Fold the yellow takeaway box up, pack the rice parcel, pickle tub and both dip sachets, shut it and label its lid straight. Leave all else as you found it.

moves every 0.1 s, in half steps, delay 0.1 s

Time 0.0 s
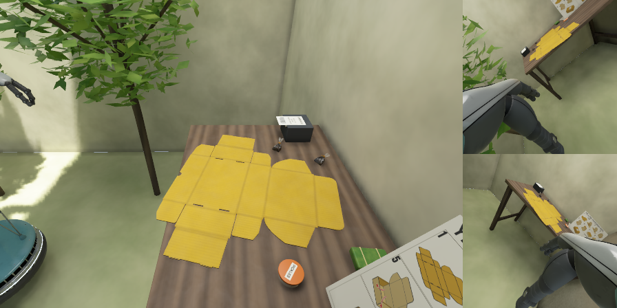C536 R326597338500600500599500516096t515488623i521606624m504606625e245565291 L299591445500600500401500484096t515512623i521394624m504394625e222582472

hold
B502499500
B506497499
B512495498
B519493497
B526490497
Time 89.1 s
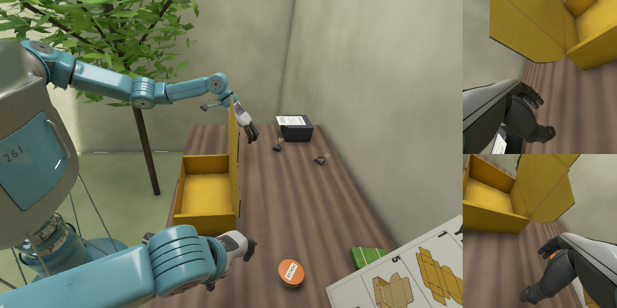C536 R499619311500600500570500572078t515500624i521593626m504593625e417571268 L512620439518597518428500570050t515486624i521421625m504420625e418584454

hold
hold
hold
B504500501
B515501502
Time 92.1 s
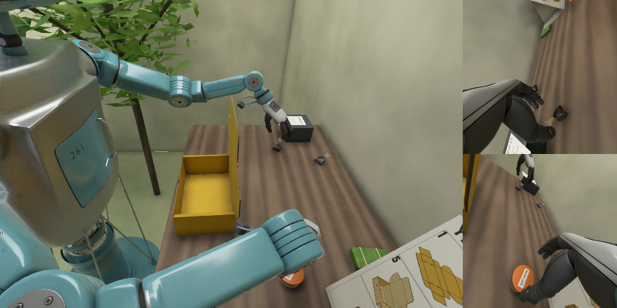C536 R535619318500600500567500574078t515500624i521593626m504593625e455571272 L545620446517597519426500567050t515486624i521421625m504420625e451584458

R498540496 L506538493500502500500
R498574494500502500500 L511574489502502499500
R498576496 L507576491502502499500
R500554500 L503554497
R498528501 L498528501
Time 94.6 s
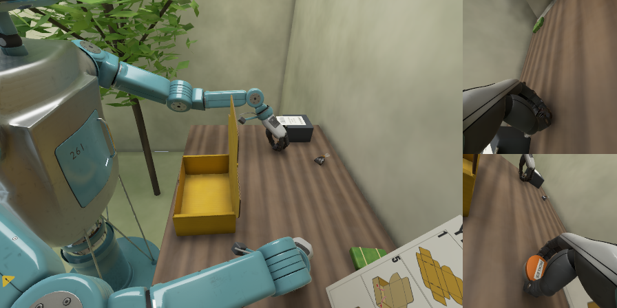C536 R535634317500600500568500573049t516513624i521578625m504578626e453578275 L546635445518597519427500568012t515467624i521441625m504441625e451586454

R497458499 L496460500
R479440496500502500500t500509499 L478442500500502500500
R456432492500504500500 L456438498500504500500
R428442488500506500500e455474427 L428448497500506500500
R409456487500508500500e442474422 L406464497500508500500
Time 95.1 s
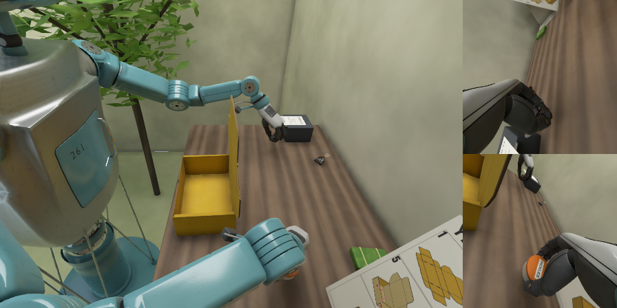C536 R526620316501600500570500571049t515514624i521577625m504578626e447572263 L537621444519596519429500570012t515467624i521441625m504441625e444590462

R400464487501508502500 L395474497499508503500
R397466486501508502500 L394476495499508503500
R399466485501508502500 L394476495499510503500
R399466485501508502500 L394474495498510501500
R398466488501508502500 L397474496498508501500
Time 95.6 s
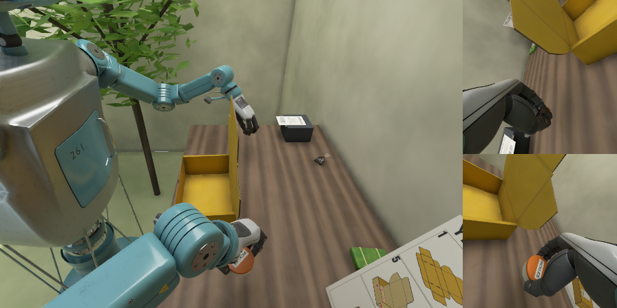C536 R502611313501600500575499566049t515514624i521577625m504578626e433567249 L512615443520596517434500575012t515467624i521441625m504441625e429597474

R396472495501508502500 L397474496501508502500
R404488518499508503500 L397474496501508502500
R418502538501508502500 L396476495499510503500
R452506530 L403478479499510503500
R483502511 L415480461499512503500e466502512
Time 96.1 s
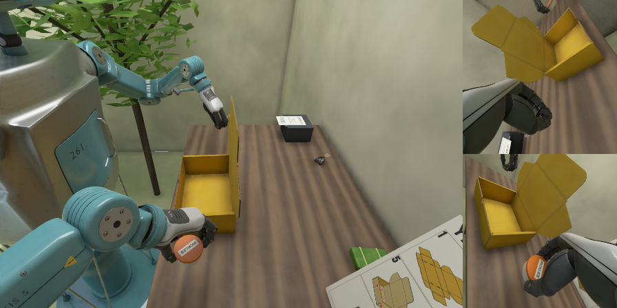C536 R477607317501600500580499560049t515514624i521577625m504578626e418561240 L482607441522596516441500581012t515467624i521441625m504441625e408596487

L455488432499512503500
L495500409499510503500
L522506400500510500500
L532508398500510500500
R500500500 L537510399498508501500e572524423
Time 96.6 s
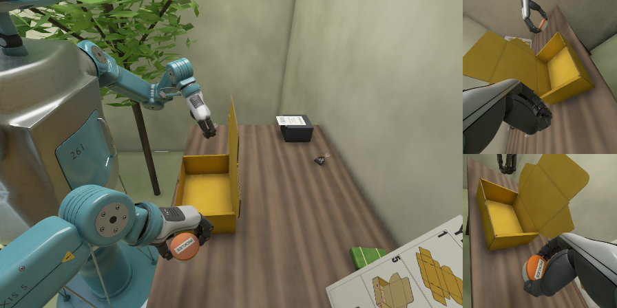C536 R477607317500600500580500560049t515514624i521577625m504578626e418561240 L480607418522596514449499586012t515467624i521441625m504441625e421600477

L537510399498508501500e565520420
L537510401499510498500e556512421
L534508408499508498500
L520506442
L507502480
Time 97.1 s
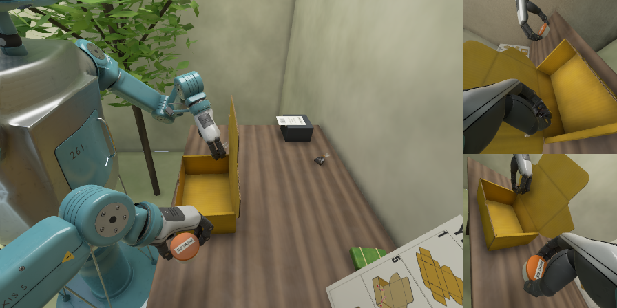C536 R477607317500600500580500560049t515514624i521577625m504578626e418561240 L489609394523597512455499589012t515467624i521441625m504441625e435603458

hold
hold
L500500500500502500500
hold
hold
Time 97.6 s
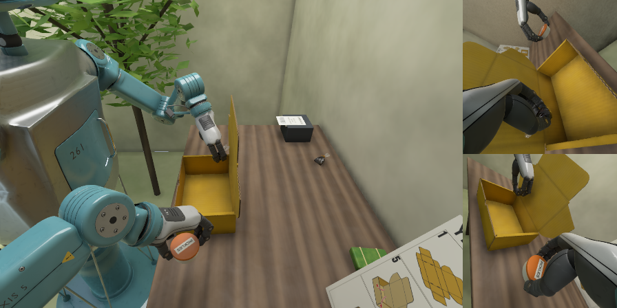C536 R477607317500600501580500560049t515514624i521577625m504578626e418561240 L489609394523597512455500589012t516467624i521441625m504441625e435603458

hold
hold
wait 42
L500538500
L498578501
L499596503
